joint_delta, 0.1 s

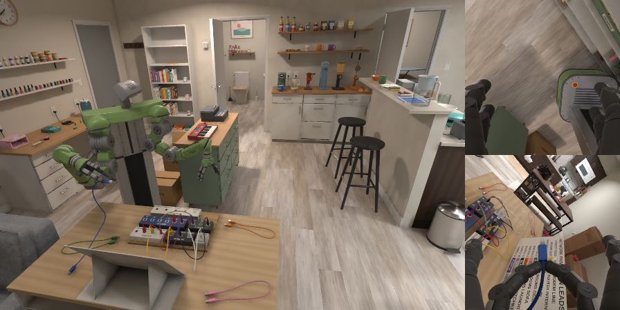R joints 37 7 69 77 103 -121 54, 573 -296 1192, 81 47 -34, 54 -39 75, 126, tips 18 -84 143, 18 82 143, -18 9 145, -18 -9 145. L joints 34 -39 93 64 74 -164 131, 363 385 854, 0 0 -100, 0 -100 0, 126, tips 18 74 147, 18 -74 147, -18 -74 147, -18 74 147. Torso joints 607. Base. Camera 1777 -420 1775, -73 53 -43, 60 80 -4

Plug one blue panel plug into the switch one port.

R385436507591355469476500t500501500m500487494r500512494 L501501500499501500500500 B500500500
